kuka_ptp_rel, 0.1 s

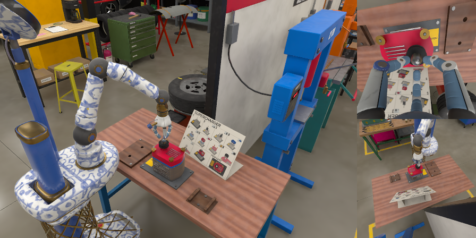R joints -4 20 -47 113 18 55 -104, 384 -232 247, 0 0 -100, 62 79 0, 33, tips 0 -24 147, 21 13 147, -21 13 147. Torso joints 587. Base. Camera -460 -997 1124, 66 51 -55, 62 -79 0

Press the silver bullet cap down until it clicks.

PTP_REL {A1 0.14, A2 0.24, A3 0.18, A4 0.09, A5 0.21, A6 -0.27, A7 -0.11}
GRIP(35.7)
